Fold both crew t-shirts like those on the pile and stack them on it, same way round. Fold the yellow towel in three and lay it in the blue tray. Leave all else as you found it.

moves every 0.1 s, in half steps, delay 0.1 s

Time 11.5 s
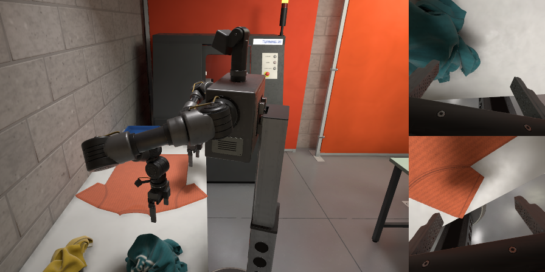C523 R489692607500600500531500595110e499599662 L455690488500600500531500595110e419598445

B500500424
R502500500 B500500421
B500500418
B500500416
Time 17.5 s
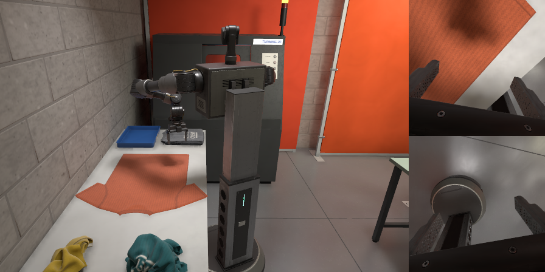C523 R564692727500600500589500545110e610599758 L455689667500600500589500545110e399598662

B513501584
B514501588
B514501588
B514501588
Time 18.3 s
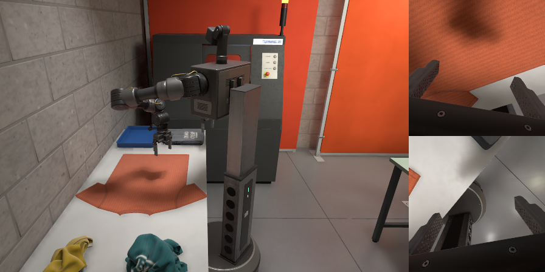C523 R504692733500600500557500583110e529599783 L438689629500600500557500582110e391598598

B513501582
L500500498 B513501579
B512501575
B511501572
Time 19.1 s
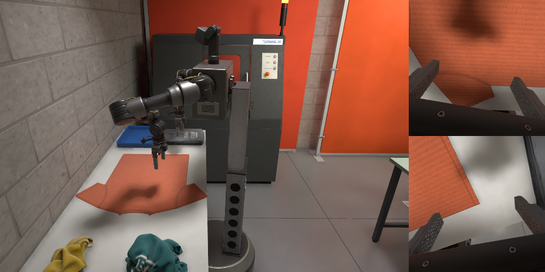C523 R455692714500600500516500599110e456599770 L439689591500600500516500599110e410598543

L500500502 B507501544
R502500502 B506501538
B505501531
L500498502 B504501524
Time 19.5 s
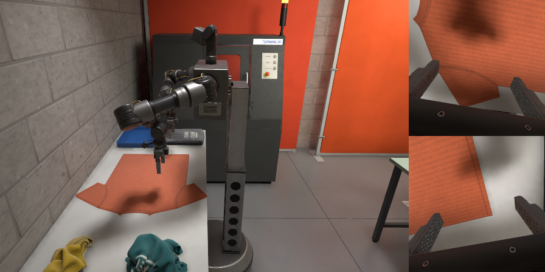C523 R442692705500600500503500600110e436599760 L443690581500600500503500600110e420598530

B503501517
R502500502 L498498502500502500500 B501500510
L500500502
hold
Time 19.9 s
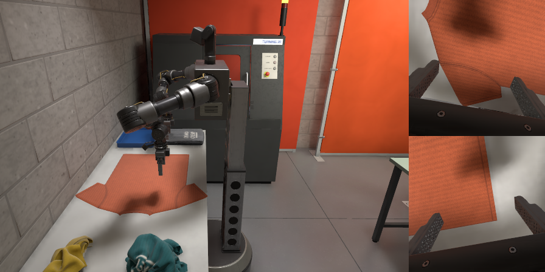C523 R437692700500600500497500600110e428599755 L444689577500600500498500600110e425598524

hold
hold
hold
R510506500500500500460 L519506503500500500460
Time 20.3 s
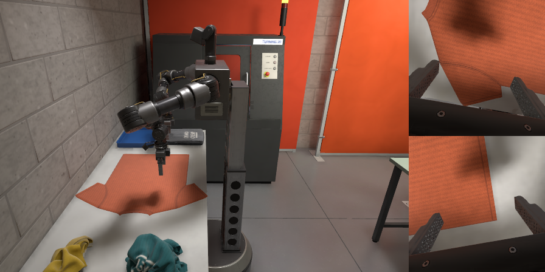C523 R438692701500600500497500600110e428599755 L445689577500600500498500600110e425598524

R525512501500500500460 L540512507500500500460e489512527
R542524504500502500460 L567522510500500500460e482524546
R550532505 L580528514e484544558
R558542503500502500460 L594540515500502500460e492572567
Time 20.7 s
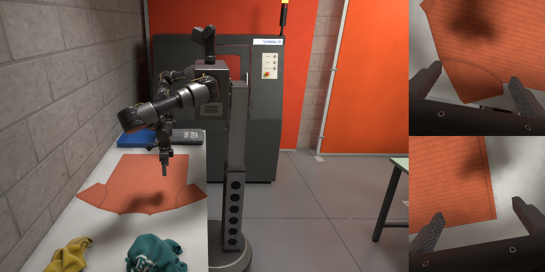C523 R442694701500600500498500600096e429602756 L451692578500600500498500600095e423600528

R558548503500502500464 L596548514500502500466
R557552501 L594554513
R555556502 L592558511
R553560502500502500500 L588562512500502500500
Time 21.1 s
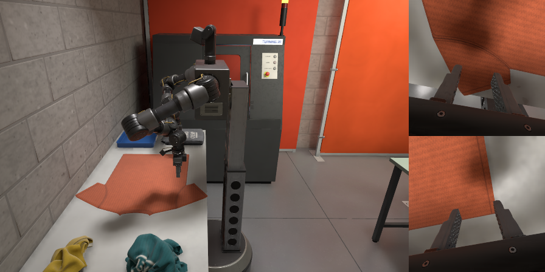C523 R452703701500600500499500600045e433611756 L469700580500600500499500600046e423616542

R549562503 L581566511
R545566502 L577572510
R543570500 L571578509
R538570499 L564580506502500500500e593574432
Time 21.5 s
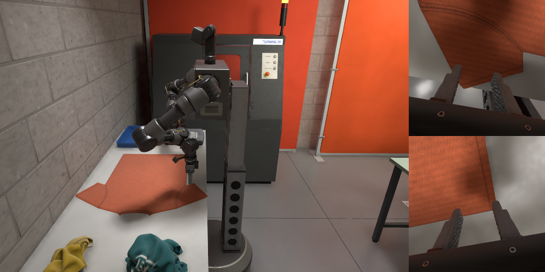C523 R462715702500600500500500600045e441622757 L484713583500600500500500600046e432634550

R533568500 L556578506e608562402
R524558500 L543566500e602542404
R518544499 L529552501500500500500e576524429
R510526500 L513528502e541508460
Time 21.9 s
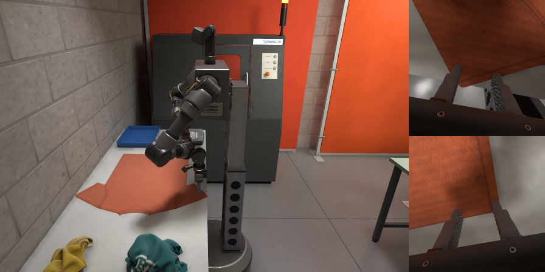C523 R468728702500600501500499600045e449631758 L496728584500600500500500600046e450647537

Le515500481
hold
L498498502
hold
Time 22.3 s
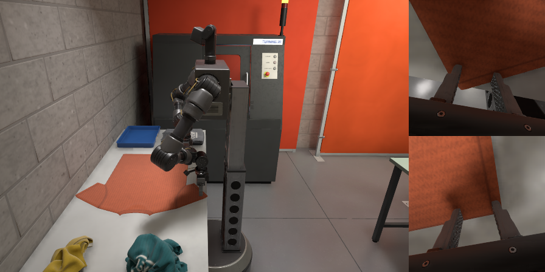C523 R469732702500600500500500600045e451632758 L497731584500600500500500600046e456648532

hold
hold
hold
L500502500
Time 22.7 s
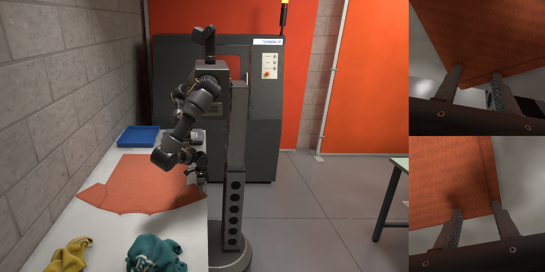C523 R470731702500600500500500600045e451632758 L498731584500600500500500600046e456648532

R500502500 L500504500
hold
L500504500
L500506500
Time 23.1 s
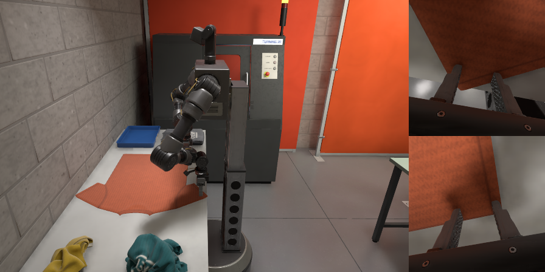C523 R469732702500600500500500600045e451632758 L497732584500600500500500600046e455648532

R500502500 L500506500
L500504500
L500504500
L500504500
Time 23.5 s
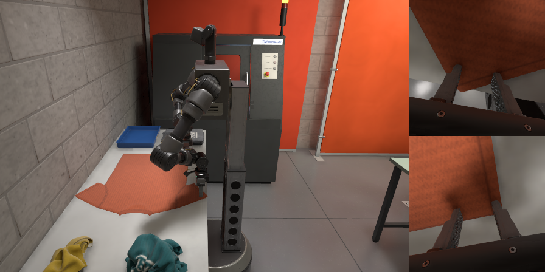C523 R469732702500600500500500600045e451632758 L497733584500600500500500600046e455648532

L500506500
R500502500
L500506500
hold
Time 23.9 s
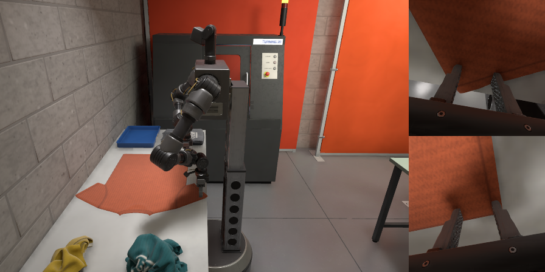C523 R469732702500600500500500600045e451632758 L498734584500600500500500600046e455648532

hold
hold
hold
R500502500
R500504500
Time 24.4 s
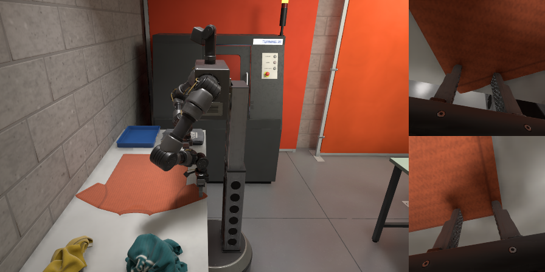C523 R470732702500600500500500600045e451632758 L498734584500600500500500600046e455648532

hold
R500502500
hold
R500502500
R500502498
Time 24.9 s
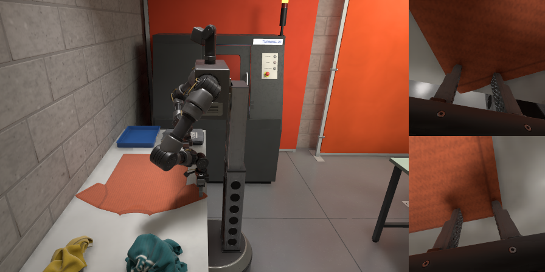C523 R469733702500600500500500600045e451633758 L498734584500600500500500600046e455648532

R500504498
hold
hold
R500500500
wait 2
R500500498500500500490 L500504500500500500490
R501502496500500500490 L500504500500500500490
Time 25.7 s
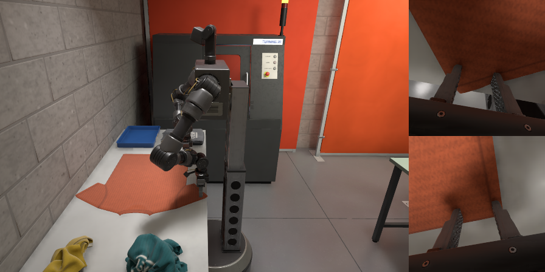C523 R469734702500600500500500600045e452633757 L498734584500600500500500600046e455648532

R500502492500500500490 L500506500500500500490
R500502492500500500490 L500506498498500500490
R500502492500500500490 L500506498498500500490
R500504492500500500490 L500504498500500500490
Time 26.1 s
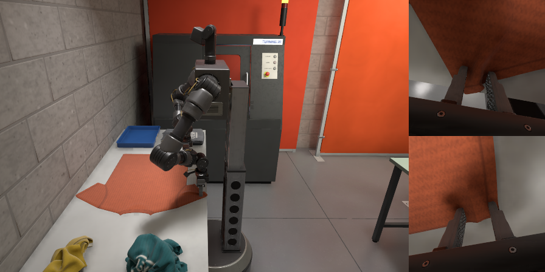C523 R469734701500600500500500600035e451634756 L498734584500600500500500600027e455648532

R500504492500500500490 L500506498500500500490
R500502492500500500490 L500506498500500500490
R500502492500500500490 L500506498498500500492
R500504492500500500492 L500504498498500500492
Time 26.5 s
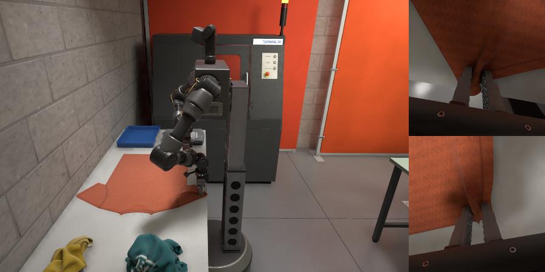C523 R469734699500600500500500600016e451634755 L498734584500600501500499600017e455647531

R500504492500500500495 L500506498500500500492
L500506498500500500495
hold
R500502500
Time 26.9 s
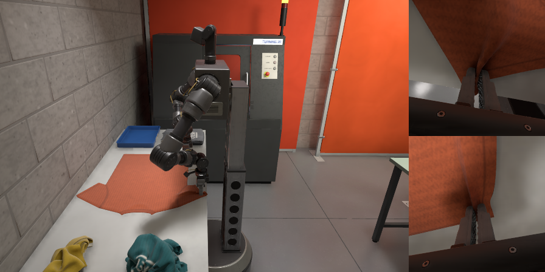C523 R470734698500600500500500600005e450635754 L498734584500600501500499600008e455647531

hold
R500502500500500500490
hold
hold
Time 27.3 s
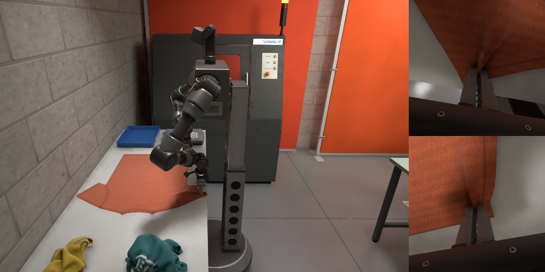C523 R469734698500600500500500600004e450635754 L498734584500600501500499600004e455647531

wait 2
R500498500500500498500 L498492498e513506492
R498490500 L498476498e517508493
R496482501500500498500 L496458499500500498500
R494474501500500498500 L490444500
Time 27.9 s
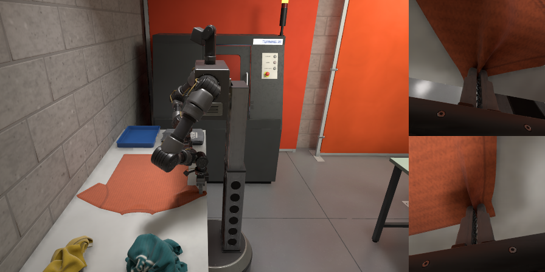C523 R469733698500600500500500600004e450635754 L497731584500600500500500600004e457648530

R494472501499500496500 L482438501e453504574
R492472500 L476436502498500498500e403480622
R486472501499498496500 L465438500e377450635
R482472501499498494500 L458438496495500497500e385430613
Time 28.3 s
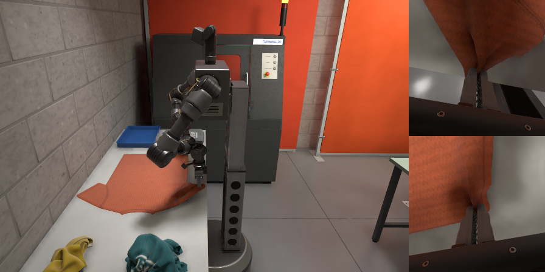C523 R468727698502600500500500600004e447632755 L494719585501600502500498600004e449648540

R482474501501500494500 L454440494e403418577
R482474499501500494500 L450442495497500496500e414408551
R479474498501500496500 L447448498499502496500e428402518
R475478499501500494500 L445452500499502494500
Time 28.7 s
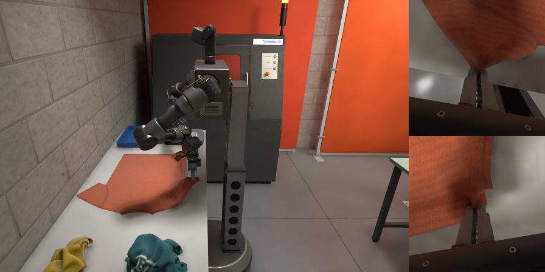C523 R464722698506600500500501600004e443628754 L485708584503600500499500600004e430633557

R474480501501500494500 L441454501
R472482501501500494500 L439458499499500496500
R472482501499500494500 L435464500501500496500
R471486499499500494500 L435470500501500496500
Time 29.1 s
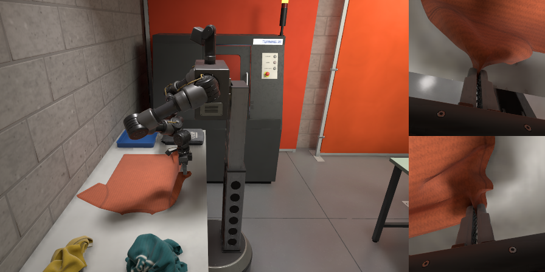C523 R459718698510600500500500600004e439624753 L474699584506600499500501600004e421617552

R471488499501500494500 L431476501501500496500
R469490500501500494500 L429478499499500496500e501450439
R468490502501500494500 L426482498499498494500
R468492502499500494500 L426484498
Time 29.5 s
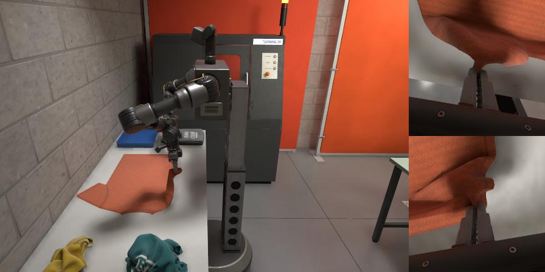C523 R454716698514599500500500600004e437620753 L461694584509600499500501600004e420606540

R467494500499500494500 L427490500501500496500
R470498502500500492500 L429496499501500496500
R470500502500500492500 L427502500501500496500
R467502500500498492500 L427506500499500496500
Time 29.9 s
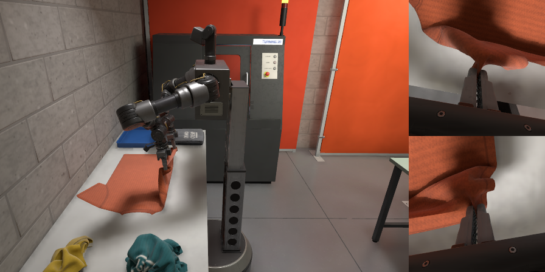C523 R448715698519598500500500600004e434618752 L447693584512599500500500600004e421599532

R467502500499500494500 L427508500499500496500
R467504500499500494500 L425512500499500496500
R470504502500500492500 L427516500501500496500e494490509
R469506500500500492500 L431520499501500494500
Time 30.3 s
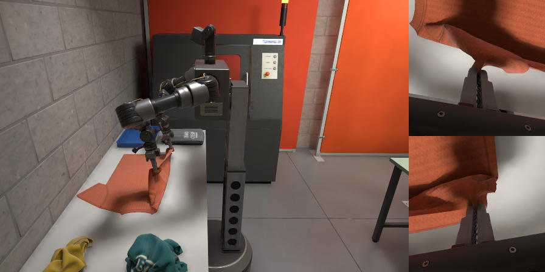C523 R442716699523597499500501600004e432616751 L433695584516599499500501600004e421596531

R469510500500500492500 L433524498
R472514501500500492500 L435530498499500494500
R474516501500498492500 L437538500499500494500
R476516500500500492500 L441542499499500494500
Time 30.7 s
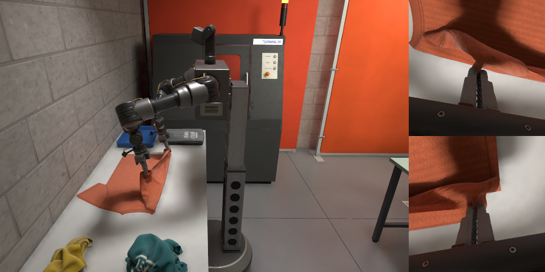C523 R436718699529596500500500600004e430617747 L420700584520598500500500600004e419596535

R476518500500500490500 L443546499501500496500
R478520500500500490500 L445550500501500496500
R480524500500500490500 L451556499501500494500
R482526501500500490500 L457560498499500494500
